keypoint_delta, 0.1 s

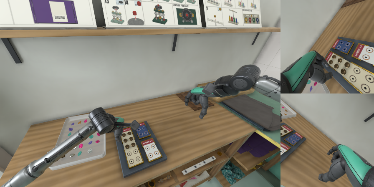R 241 320 372, 1 100 0, -36 0 93, 49, tips 15 3 125, 15 91 125, 6 43 74, -10 40 66, -22 39 60. L -90 453 326, 0 100 -6, -10 -6 -99, 10, tips 15 -30 124, 15 -65 126, 6 -43 75, -10 -40 66, -21 -39 59. Base. Head -6 26. Camera 521, 1 54 84, 100 -1 0

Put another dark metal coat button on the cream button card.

R500500500501500496498500504t500500500i500500500m500500499r500500499l500500500 L450502526506502508498499517t500500500i500501500m500500500r500500500l500500500 B500500500
